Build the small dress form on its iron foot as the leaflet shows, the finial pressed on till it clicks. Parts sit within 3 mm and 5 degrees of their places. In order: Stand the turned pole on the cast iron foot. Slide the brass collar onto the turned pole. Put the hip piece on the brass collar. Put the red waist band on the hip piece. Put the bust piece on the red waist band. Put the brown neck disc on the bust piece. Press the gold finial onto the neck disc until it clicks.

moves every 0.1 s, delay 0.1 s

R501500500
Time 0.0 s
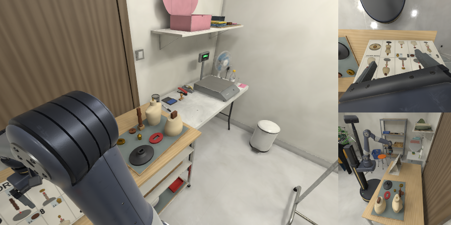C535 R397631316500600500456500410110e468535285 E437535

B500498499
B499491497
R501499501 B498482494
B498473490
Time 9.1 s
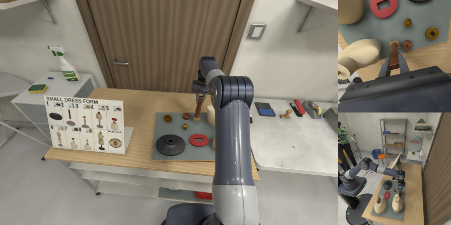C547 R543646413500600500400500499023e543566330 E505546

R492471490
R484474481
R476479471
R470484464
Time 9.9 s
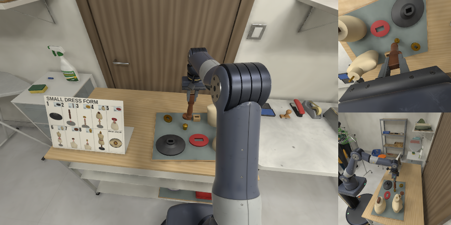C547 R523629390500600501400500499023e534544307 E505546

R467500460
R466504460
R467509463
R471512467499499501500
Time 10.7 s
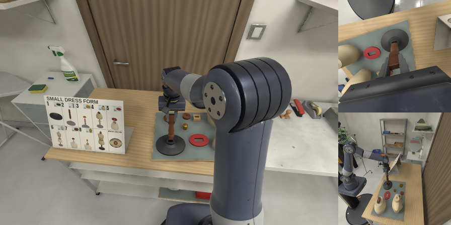C547 R501635365500600500400500498023e528537294 E505546

hold
hold
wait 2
R501500499
R501503499
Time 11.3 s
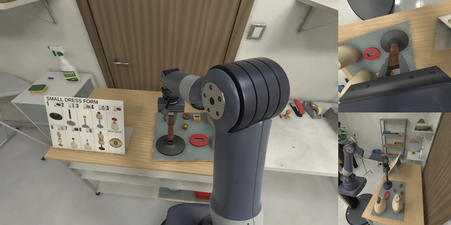C547 R501636364500600500400500499023e527537294 E505546

R501505499500501500500
R501505499
R500504499
R500505499
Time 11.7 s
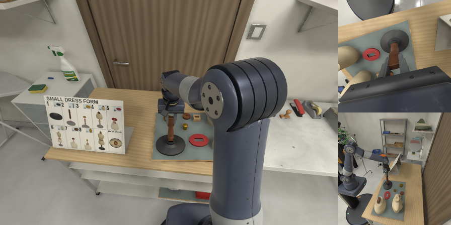C547 R501638364500600500400500499023e527537295 E505546

R501505499
R501505499
R501505499
R501505500
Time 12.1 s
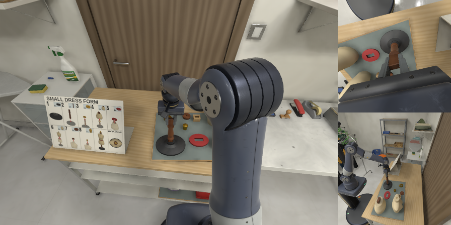C547 R500640364500600500400500499023e527538296 E505546

R501504500
R501504499
R501505499
R501505499
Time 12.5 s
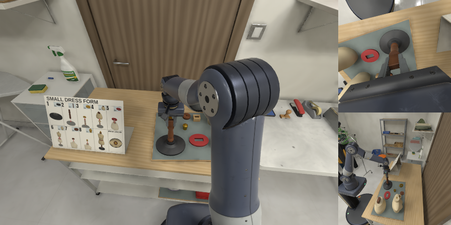C547 R501643364500600500400500499023e526538297 E505546

R501505499
R500504499
R500504500
R501505500
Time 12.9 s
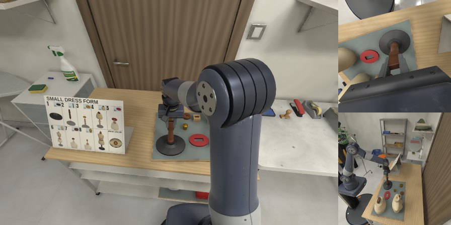C547 R500646364500600500400500499023e526539298 E505546

R501505499
R501499499
hold
hold
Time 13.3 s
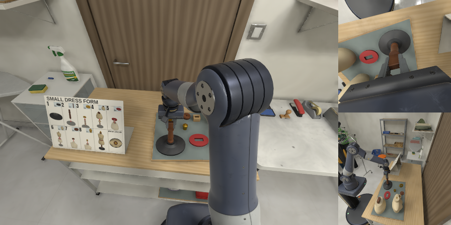C547 R500646364500600500400500499023e526539298 E505546

hold
hold
hold
R501499499500500500518
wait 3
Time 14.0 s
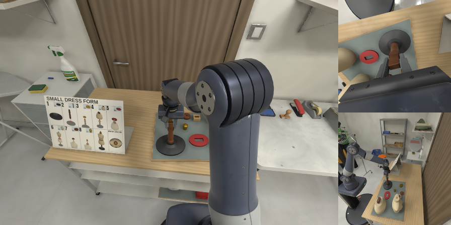C547 R501646364500600500400500499035e526539298 E505546

hold
hold
R501489499
R501477499
R501467500501499500503
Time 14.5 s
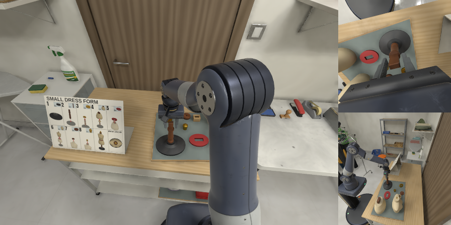C547 R501645364500600500400500499041e526539297 E505546

R500465503500498500508
R499473516500494500500
R498485530500490500509
R497502541500487500500
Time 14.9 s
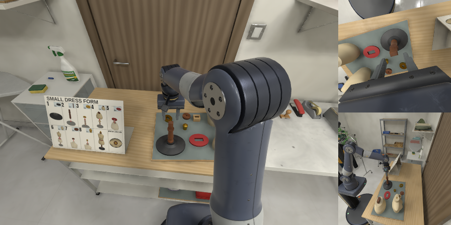C547 R500631367500600501400500495049e527537295 E505546

R497516546500485500510
R497528545500484500500
R498535540501484500509
R499541536501483500500
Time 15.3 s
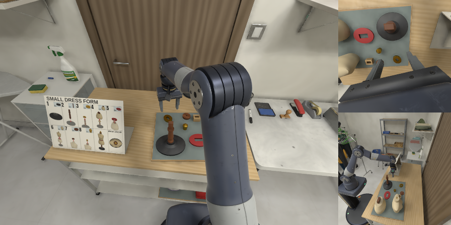C547 R498637386500600500404500474068e524548310 E505546

R499542533501484501500
R499544532501484501500
R498543531501484500500
R498544530501484500500
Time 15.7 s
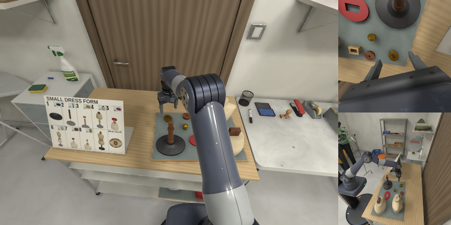C547 R497658403500600500415500448076e520569329 E505546

R498542527501485500500
R499535518501491500500
R500527510
R500513504
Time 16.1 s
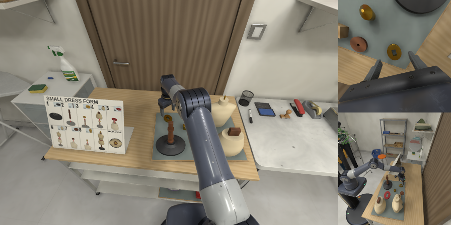C547 R496673412500600500425500434076e519583336 E505546

hold
R500499499
hold
R501500499500499500500
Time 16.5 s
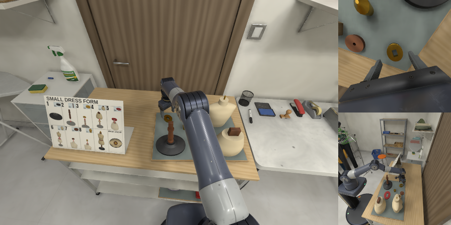C547 R496677413500600501425500434076e518586337 E505546

R501505499
R500512499
R500517498
R501518498500499500500
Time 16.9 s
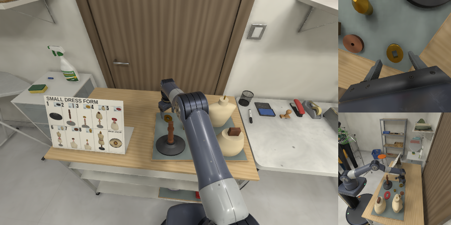C547 R496680413500600500425500434076e518587338 E505546

R501516498
R501512499
R500506499
R501501499
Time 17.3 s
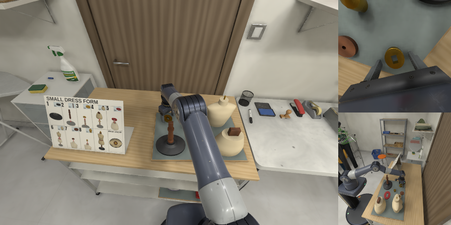C547 R496687413500600500426500433076e518591339 E505546

R501499499
R501499499500500501460
R500499499500500501460
R501499499500500500460
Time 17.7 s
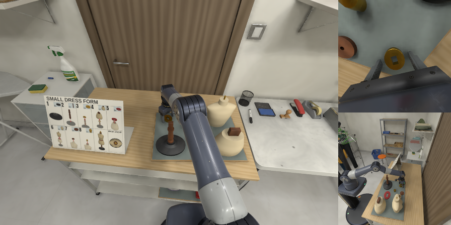C547 R496688413500600500426500433070e518591339 E505546

R501498499500500500460
R501499499500500500460
R501499499500500500490
R500499499500500500490
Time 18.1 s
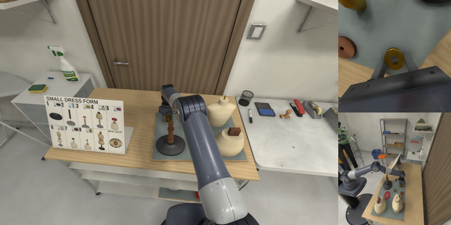C547 R496688413500600500426500433051e518592339 E505546

R500499499500500500490
hold
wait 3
R501489499500499500500
R501478497500498500500
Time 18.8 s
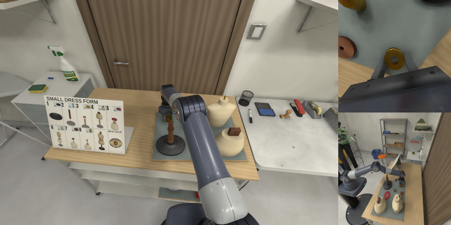C547 R496687413500600500426500433051e518591339 E505546

R501466491500493500500
R502459483500488500500
R502455477500486500500
R503456473500485500500
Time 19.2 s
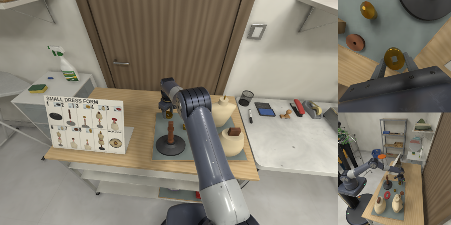C547 R496672408500600500435500424051e519580335 E505546

R503457471500485500500
R503456470499485500500
R503457470499485500500
R503457470500485500500
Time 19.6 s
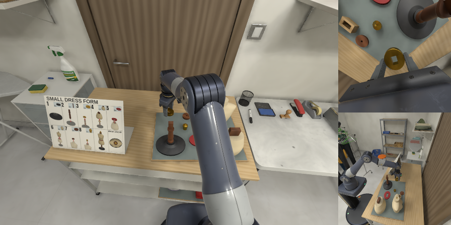C547 R497654396500600500454500411051e521561324 E505546

R504457470500485500500
R505459468499484500500
R505462464499484500500
R505468461500485500500
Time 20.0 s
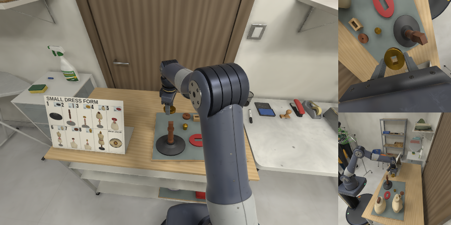C547 R499636383500600500476500403051e524547310 E505546

R504481459500486500500
R504494459499487500500
R502506470499490500500
R502511485500493500500
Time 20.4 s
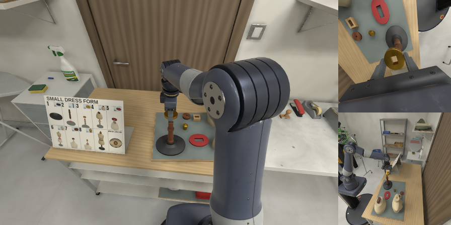C547 R500630366500600500497500400051e528537294 E505546

R501509495
hold
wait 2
R501500499
R501502499
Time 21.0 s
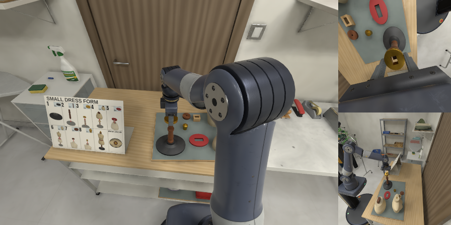C547 R500633364500600500501500400051e528536292 E505546

R500504500500500501500
R500505500
R501505499
R501505499
